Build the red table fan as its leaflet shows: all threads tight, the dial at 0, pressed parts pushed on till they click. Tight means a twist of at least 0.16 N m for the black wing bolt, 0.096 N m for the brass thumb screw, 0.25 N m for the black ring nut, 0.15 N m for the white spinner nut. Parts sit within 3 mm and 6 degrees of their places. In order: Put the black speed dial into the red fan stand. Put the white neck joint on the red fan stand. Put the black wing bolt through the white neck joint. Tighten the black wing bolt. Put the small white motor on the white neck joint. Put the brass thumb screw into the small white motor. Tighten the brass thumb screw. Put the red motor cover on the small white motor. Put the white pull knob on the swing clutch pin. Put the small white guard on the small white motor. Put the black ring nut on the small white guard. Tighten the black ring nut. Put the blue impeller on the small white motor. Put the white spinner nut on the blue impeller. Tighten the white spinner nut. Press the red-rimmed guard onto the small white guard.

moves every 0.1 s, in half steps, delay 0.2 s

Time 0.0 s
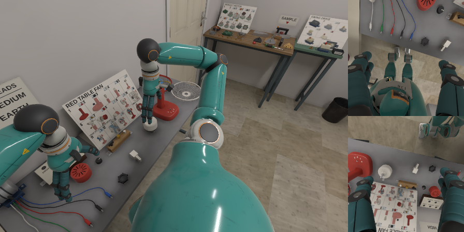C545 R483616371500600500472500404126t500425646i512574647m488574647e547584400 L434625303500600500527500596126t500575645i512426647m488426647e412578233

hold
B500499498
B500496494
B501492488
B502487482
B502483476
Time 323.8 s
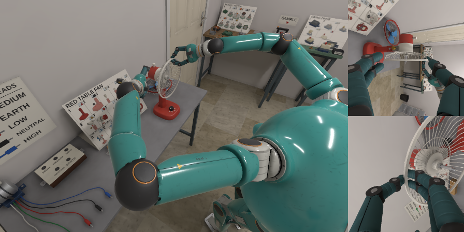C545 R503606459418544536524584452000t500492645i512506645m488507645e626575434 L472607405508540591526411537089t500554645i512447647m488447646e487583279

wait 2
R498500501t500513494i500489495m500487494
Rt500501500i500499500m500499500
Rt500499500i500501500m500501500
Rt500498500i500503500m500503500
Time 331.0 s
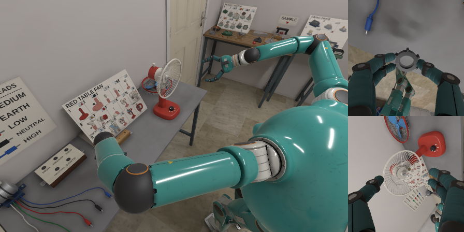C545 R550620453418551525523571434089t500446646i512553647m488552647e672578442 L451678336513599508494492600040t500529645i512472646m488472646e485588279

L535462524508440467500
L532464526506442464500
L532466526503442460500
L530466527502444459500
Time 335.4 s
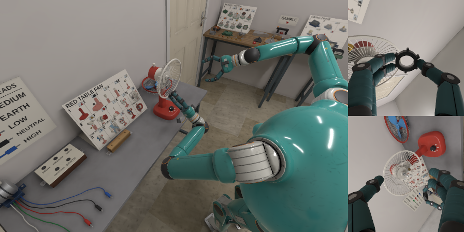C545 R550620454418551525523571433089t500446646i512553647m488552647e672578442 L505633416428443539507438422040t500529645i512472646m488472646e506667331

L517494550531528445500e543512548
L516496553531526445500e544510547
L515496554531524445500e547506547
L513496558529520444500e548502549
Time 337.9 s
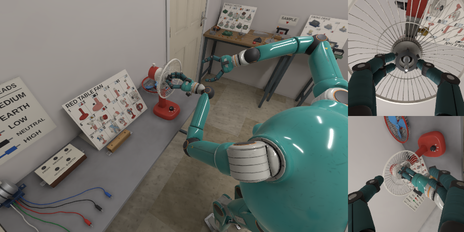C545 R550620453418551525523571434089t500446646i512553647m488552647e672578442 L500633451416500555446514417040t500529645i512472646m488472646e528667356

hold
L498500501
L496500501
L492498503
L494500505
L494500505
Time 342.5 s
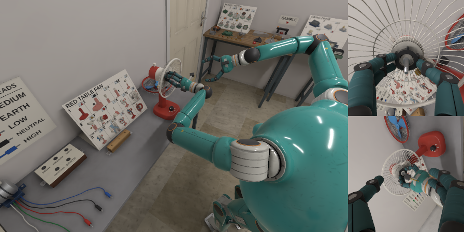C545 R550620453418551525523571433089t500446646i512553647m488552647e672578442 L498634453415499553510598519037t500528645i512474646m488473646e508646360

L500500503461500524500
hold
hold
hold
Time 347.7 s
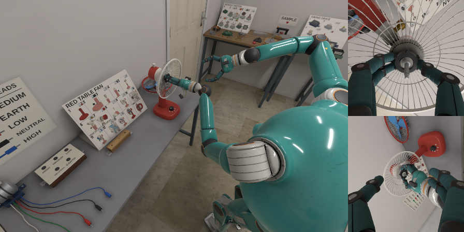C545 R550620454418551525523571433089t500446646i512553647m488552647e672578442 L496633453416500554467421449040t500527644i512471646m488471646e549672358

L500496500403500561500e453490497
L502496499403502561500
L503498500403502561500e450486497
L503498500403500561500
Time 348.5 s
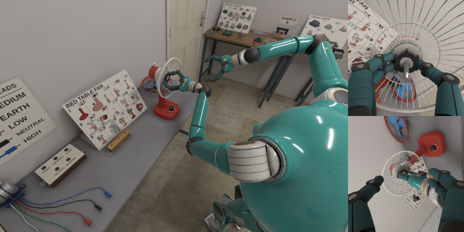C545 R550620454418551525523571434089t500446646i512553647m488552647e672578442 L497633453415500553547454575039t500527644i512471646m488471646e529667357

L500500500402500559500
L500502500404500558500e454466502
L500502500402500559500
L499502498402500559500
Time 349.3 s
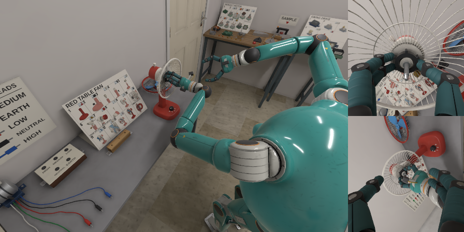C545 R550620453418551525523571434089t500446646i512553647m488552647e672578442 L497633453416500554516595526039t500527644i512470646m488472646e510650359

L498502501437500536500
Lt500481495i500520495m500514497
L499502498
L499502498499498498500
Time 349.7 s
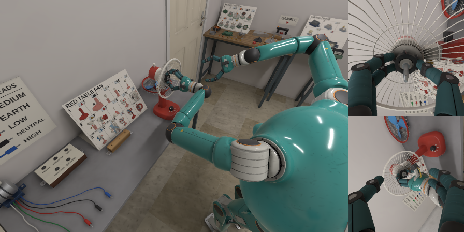C545 R550620453418551525523571433089t500446646i512553647m488552647e672578442 L497634453416500554488597481037t500526645i512470646m488475646e507645359

hold
Lt500486495i500517496m500511497
L497500500500500500500t500494498i500507499m500505499
Lt500501500i500499500m500499500e505512496
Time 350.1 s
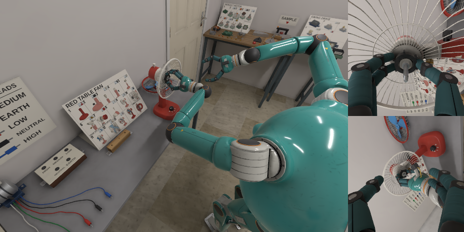C545 R550620453418551525523571433089t500446646i512553647m488552647e672578442 L497634453415500553488597481038t500526645i512470647m488474646e507645360

Lt500502500i500498500m500498500
L500500500498500501500t500503500i500497500m500497500e509514498
Lt500504500i500496500m500497500e510516497
Lt500511500i500492500m500490500
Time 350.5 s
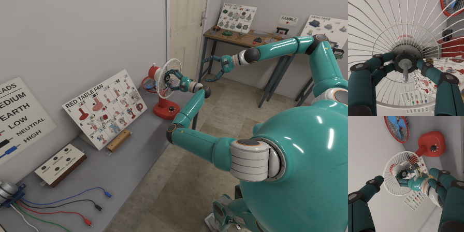C545 R550620453418551525523571433089t500446646i512553647m488552647e672578442 L497634453415500553488597480042t500529645i512467647m488472646e508647359

L501500502500500500500t500509500m500488500e509512498
L501500502502500499500i500497500m500489500e513520498
L501502502533500478500m500496500e535546494
L501498502574500456500i500501500m500500501
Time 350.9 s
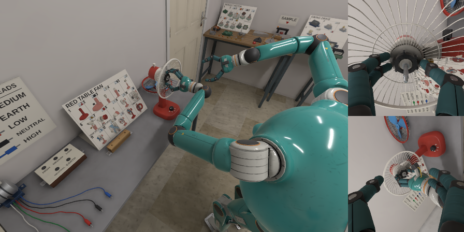C545 R550620453418551525523571433089t500446646i512553647m488552647e672578442 L497634453415500553488597480060t500538645i512461647m488461646e510651359

L500500500595500443500m500502501
L500500500598500441500m500502500
L500500500598500441500
L500498500598498441500e544528500
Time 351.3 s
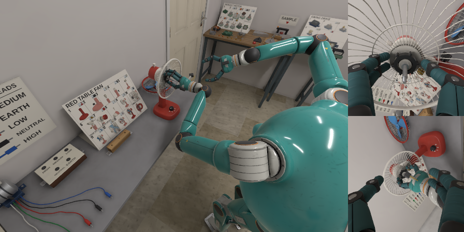C545 R550620453418551525523571434089t500446646i512553647m488552647e672578442 L497634453416501554532581550060t500539645i512461647m488462647e521661358

L500498500596498442500
L500500500597498443500
L502500499598500441500
L502498499598500441500e543516501
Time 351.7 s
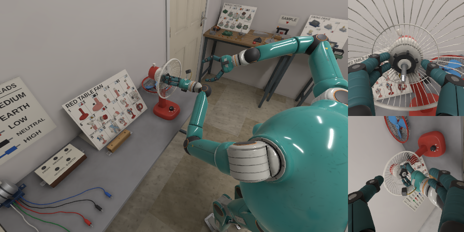C545 R550620453418551525523571434089t500446646i512553647m488552647e672578442 L496633453415501553552517583060t500539645i512461647m488462646e532668357

L500498500598498441500
L500500500596498442500
L500500500596500442500
L500498500598500441500e540508503
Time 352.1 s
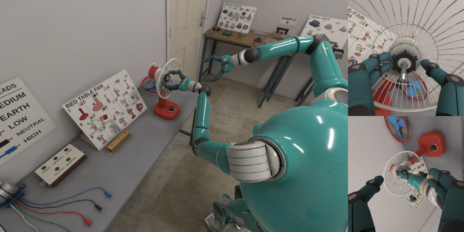C545 R550620453418551525523571434089t500446646i512553647m488552647e672578442 L496633453415501553540436565060t500539645i512461647m488462646e542671358

L500500500598498441500
L499500498598498441500e530502503
L499500498598498441500
L499498498598498441500e534500502
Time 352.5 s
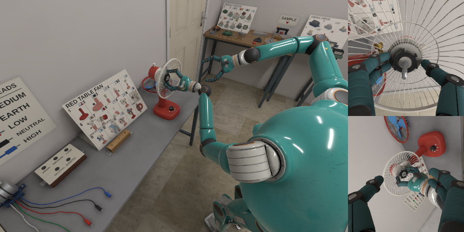C545 R550620453418551525523571434089t500446646i512553647m488552647e672578442 L496633453416500553500400500060t500539645i512461647m488462646e550672358

L502500499597500439500
L502500499598500441500
L500502500598498441500e530498503
L500502500597498439500t500498500i500503500m500502500e508500501
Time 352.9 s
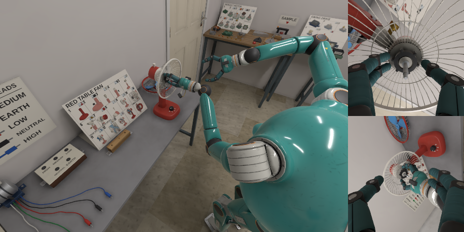C545 R550620453418551525523571434089t500446646i512553647m488552647e672578442 L496633453415500553455445430060t500539645i512461647m488462646e559672359

L500500500597500439500t500489500i500511500m500511500e497500500
L500500500595500443500t500488500i500512500m500512500e499500498
L500502500563498461500t500499500i500500499m500501500
L500502500525500484500t500496499i500504499m500500499
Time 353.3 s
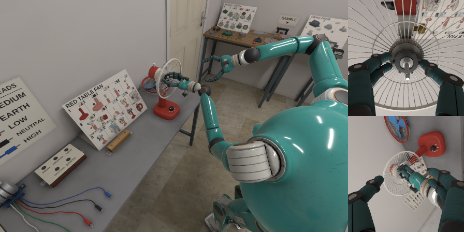C545 R550620453418551525523571434089t500446646i512553647m488552647e672578442 L496633452415500553448523418048t500533646i512467647m488469647e560672359

Lt500487496i500510497m500507498
L498500501498500501500t500480494i500516496m500514496
Lm500513497
Lt500479494i500519495m500517496
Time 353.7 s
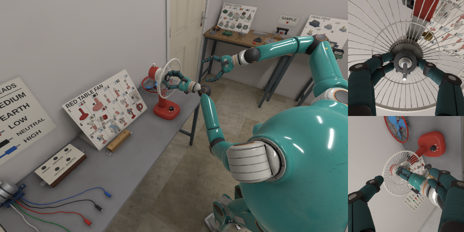C545 R550620453418551525523571433089t500446646i512553647m488552647e672578442 L496633453416500554449528419047t500531645i512467647m488469646e561672359

hold
L500500500497500502500
L500500500467500519500
L500500500432500543500e470504497
L499502498413500554500i500519496m500518496
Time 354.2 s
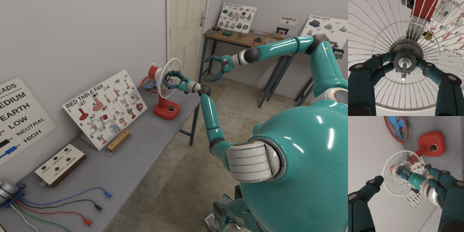C545 R550620453418551525523571434089t500446646i512553647m488552647e672578442 L496632453416500554447517417043t500529644i512468646m488470646e560672359

L497500500407500556500e459502495
L500500503407500556500t500481494i500516496
L500500503408500558500t500480494
L498502501407500559500
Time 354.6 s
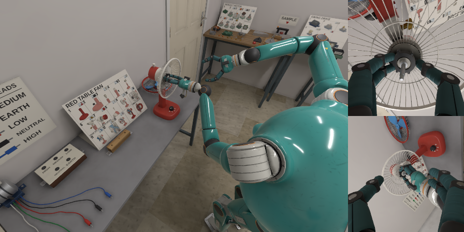C545 R550620453418551525523571434089t500446646i512553647m488552647e672578442 L496632453415500553460433437038t500528644i512472646m488473646e552672358

L498502501405500557500
L498502501407500556500
L498504501407502556500
L498504501405500557500e452490496
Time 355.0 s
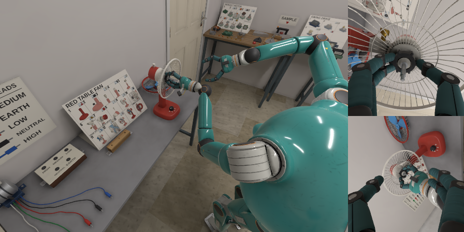C545 R550620453418551525523571433089t500446646i512553647m488552647e672578442 L496632453415500553494401491039t500529645i512472645m488473646e544671358

L497504502407500559500i500514497m500513497
L496504501405500557500
L498504501407500556500e452482498
L498504501407502556500
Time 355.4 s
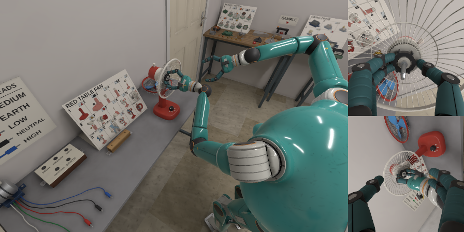C545 R550620453418551525523571433089t500446646i512553647m488552647e672578442 L497633453415500553535426557039t500529645i512472646m488473646e535669358

L497502500407502556500
L497502500407500556500e456474500
L498500501407500559500
L498500501407500559500e454466502
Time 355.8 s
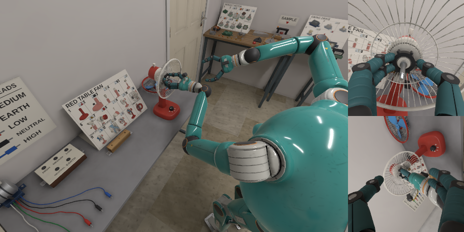C545 R550620453418551525523571433089t500446646i512553647m488552647e672578442 L497633453415500553553499585040t500529645i512472646m488473646e524664358

L497498500407500556500
L497498500407500556500
L500498500407500556500e464460504
L500498500407500556500e475470503
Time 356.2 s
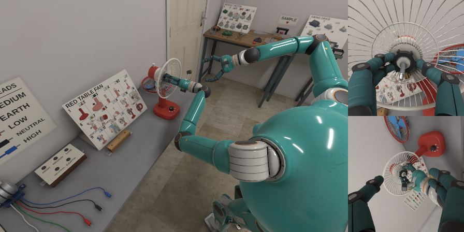C545 R550620454418551525523571434089t500446646i512553647m488552647e672578442 L496634453415500553536574557040t500529645i512472646m488473646e515657358

L500498500409500555500e493490500
L502498499438500538500
hold
L500498500497500502500
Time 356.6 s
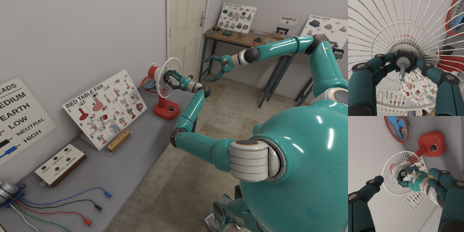C545 R550620454418551525523571434089t500446646i512553647m488552647e672578442 L496634453415500553501600501040t500529645i512472646m488473646e512653358

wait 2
Lt500481494i500513497m500512497
Lt500492498i500506499m500505499
L503498500498502501500t500501500i500499500m500499500
Lt500502500i500498500m500498500
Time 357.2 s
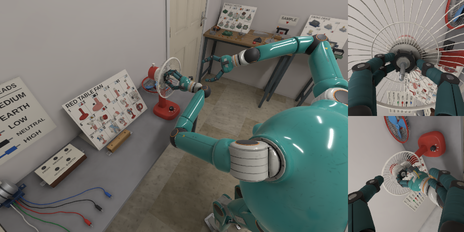C545 R550620454418551525523571433089t500446646i512553647m488552647e672578442 L496634453415500553501600501040t500529645i512471646m488472646e512652358

Lt500502500i500496500m500497500
Lt500502500i500495500m500496500
Lt500507500i500493500m500491500
L499502498505498496500t500508500i500494500
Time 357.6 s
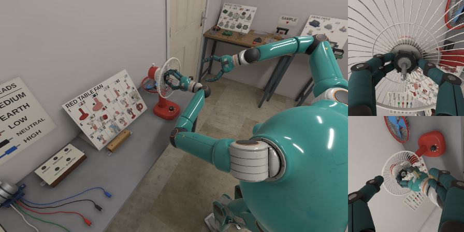C545 R550620453418551525523571434089t500446646i512553647m488552647e672578442 L496634453416500554500600500047t500533645i512468646m488470646e512652358

L500502500539498476500t500506500m500492500
L500500500577500453500t500502500m500497500
L500500500593500444500
L500500500593500444500t500499500
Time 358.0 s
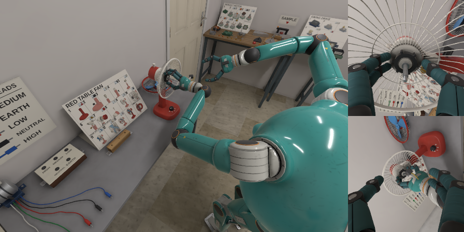C545 R550620454418551525523571433089t500446646i512553647m488552647e672578442 L496633453415500553519594529061t500540645i512463646m488462646e516657358

L500500500593500444500
L500498500593500444500e542528499
L500498500593500444500
L500500500595498443500
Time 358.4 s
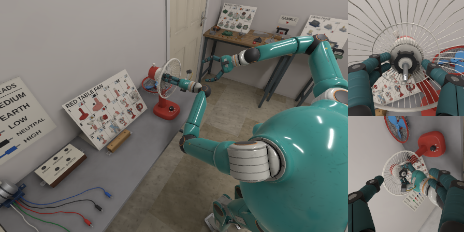C545 R550620453418551525523571433089t500446646i512553647m488552647e672578442 L496633454416500554550537578060t500539645i512463646m488462646e526664357

L500500500593498441500e544520502
L500498500593500444500
L499498498593500444500
L499500498595498443500e543512501
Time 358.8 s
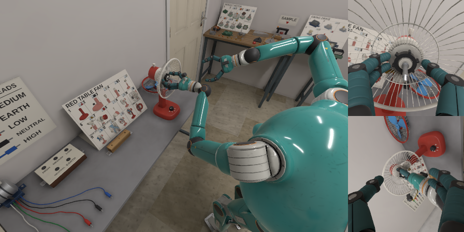C545 R550620454418551525523571433089t500446646i512553647m488552647e672578442 L496633453416500554548456576060t500539645i512463646m488462646e535669358

L500500500595498443500
L500500500593500444500
L500502500592500442500
L500500500593500441500e539504506
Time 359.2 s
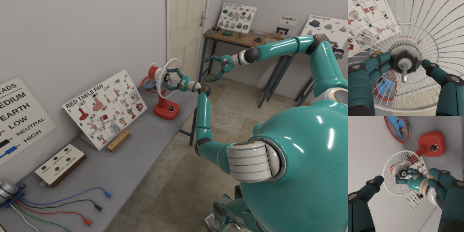C545 R550620453418551525523571434089t500446646i512553647m488552647e672578442 L496633453415500553514404523060t500539645i512463646m488462646e545671358

L500498500595498443500
L499500498593498444500t500496500i500504500m500504500
L502500499592500442500t500488500i500512500m500512500
L502500499587500446500t500488500m500512500e531498502
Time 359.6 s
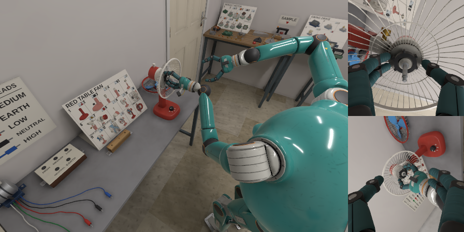C545 R550620453418551525523571433089t500446646i512553647m488552647e672578442 L495633453415500553472415455059t500539645i512463646m488462646e555672359

L500500500555498467500t500497500i500502500m500503500
Lt500495498i500504499m500502499
Lt500491498i500507499m500506499
Lt500490498i500508499m500507499
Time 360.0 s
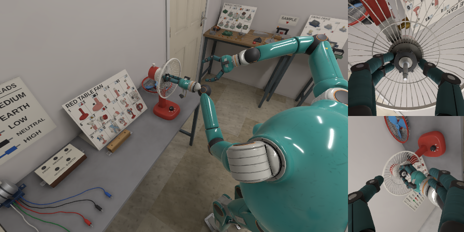C545 R550620453418551525523571434089t500446646i512553647m488552647e672578442 L496632453415500553454451426048t500533646i512468647m488469647e559672359

Lt500489498i500509499m500508499
Li500510498m500508498
Lt500488498m500509498
L498502501492500503500t500488497i500511498m500510498
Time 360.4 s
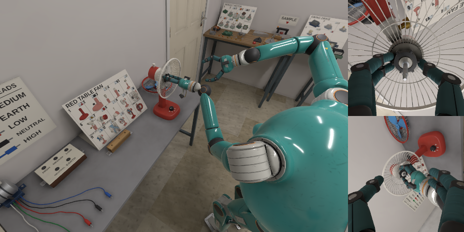C545 R550620453418551525523571433089t500446646i512553647m488552647e672578442 L496632453415500553454450427046t500532645i512468647m488469647e559672359

L498500501461500524500
L497500500429500545500t500486496i500512497
L497500500413502554500t500485496m500511497e461504494
L500498500410500556500
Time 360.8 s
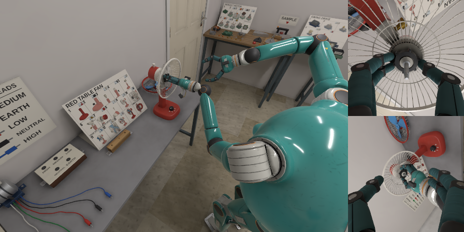C545 R550620454418551525523571433089t500446646i512553647m488552647e672578442 L496633453415500553465424445045t500531645i512469647m488470647e557672359

L500498500408500558500t500484496i500514497m500512497
L500498503408500558500t500483495i500515497m500513497e455496496
L500498503410502556500
L500498500410502556500t500481494i500516496m500515496
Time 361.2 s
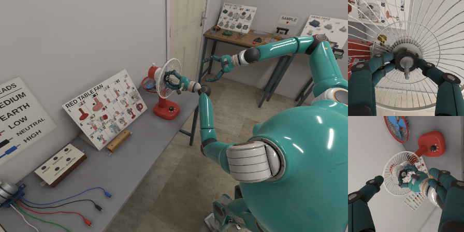C545 R550620453418551525523571434089t500446646i512553647m488552647e672578442 L496633453415500553511402518045t500531645i512469647m488469647e547672358

L500498500410500556500e456490498
L501498502410500556500t500479494i500518496m500516496
L500500503407502556500e453484497
L500500500407502556500t500478493i500519495m500517496
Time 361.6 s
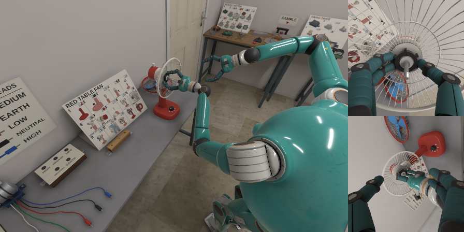C545 R550620454418551525523571434089t500446646i512553647m488552647e672578442 L496633453415500553542439568045t500531645i512469647m488469647e538670358

L500500500410500556500
L500500500410500556500e453478500
L498500501409502555500
L498500501409502555500
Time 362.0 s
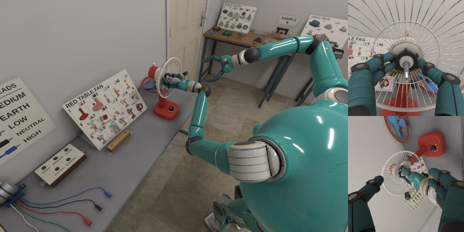C545 R550620453418551525523571433089t500446646i512553647m488552647e672578442 L496633454415500553552517583045t500531645i512469647m488469647e528666358

L500502500408500558500e456470500
L500502500411500555500
L498502501424500546500
L498502501436500537500
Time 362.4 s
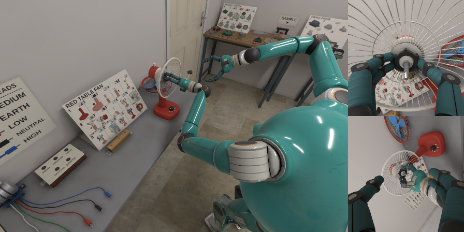C545 R550620453418551525523571434089t500446646i512553647m488552647e672578442 L496633453415500553529583547045t500531645i512469647m488469647e519659358

L497502500442500533500e472474503
L497502500447500529500
L498502501467500519500
hold
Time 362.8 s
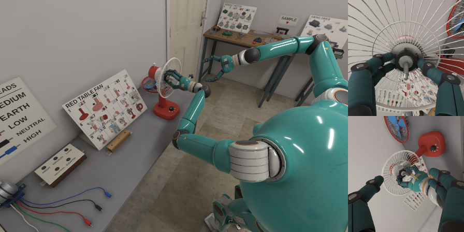C545 R550620453418551525523571433089t500446646i512553647m488552647e672578442 L496633453415500553503600505045t500530645i512468647m488469647e513654358

hold
hold
L497502502485500506500
L498502501470500517500e497496500
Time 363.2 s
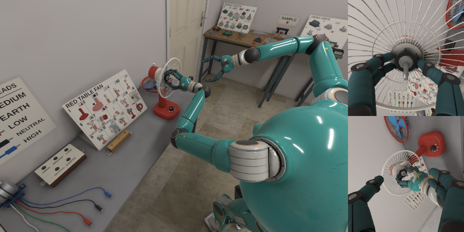C545 R550620453418551525523571434089t500446646i512553647m488552647e672578442 L496633453415500553499600499045t500530645i512468647m488469647e513654358

L498504501465500520500e502502499
L498504501466500518500
L498502501480500510500
hold
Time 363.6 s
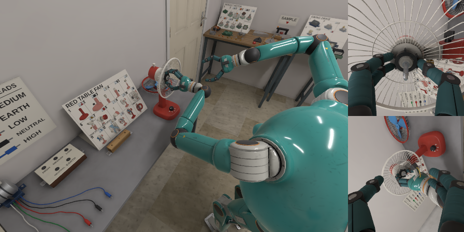C545 R550620453418551525523571434089t500446646i512553647m488552647e672578442 L496633453415500553484596475045t500530645i512468647m488469647e512653358

hold
L498504501484500509500e500502500
L498504501469500518500e504506499
L498504501464500519500
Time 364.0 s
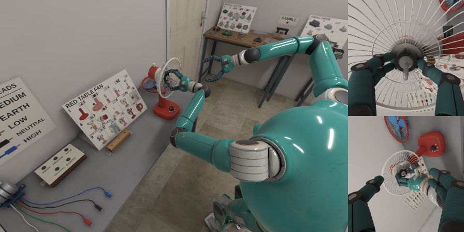C545 R550620453418551525523571434089t500446646i512553647m488552647e672578442 L496633453415500553481594470045t500530645i512468647m488469647e512652358

L498504501467500516500
L498504501478500511500
hold
hold
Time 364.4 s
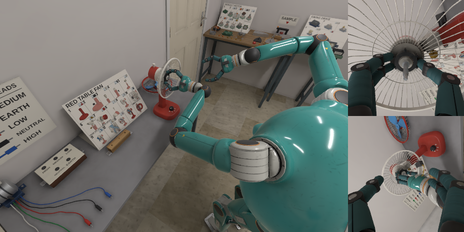C545 R550620453418551525523571434089t500446646i512553647m488552647e672578442 L496633453415500553469581451045t500530645i512468647m488469647e511651359

L498504501486500508500
L498504501470500517500
L497504500464500519500
L497504500466500518500
